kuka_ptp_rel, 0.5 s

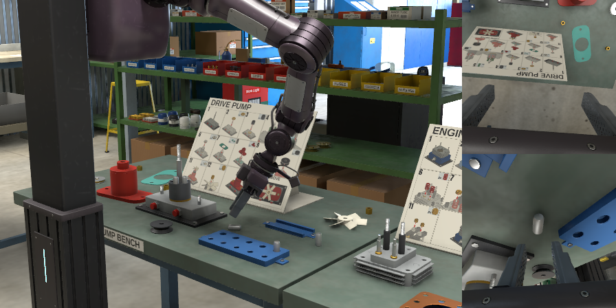R joints 39 57 -88 92 -56 5 -15, 254 -207 55, -35 41 -84, -75 -66 0, 31. L joints 140 15 -124 87 -76 49 154, 504 89 550, 0 0 -100, 0 100 0, 110. Torso joints 920. Base. Camera -908 -1270 574, 71 66 -23, 68 -74 -1

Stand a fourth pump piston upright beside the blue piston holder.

R: PTP_REL {A1 -3.31, A2 -3.26, A3 0.59, A4 -10.95, A5 2.89, A6 10.24, A7 -1.71}
L: PTP_REL {A1 0.01, A2 0.06, A3 -0.01, A4 0.04, A5 0.01, A6 -0.02, A7 -0.01}
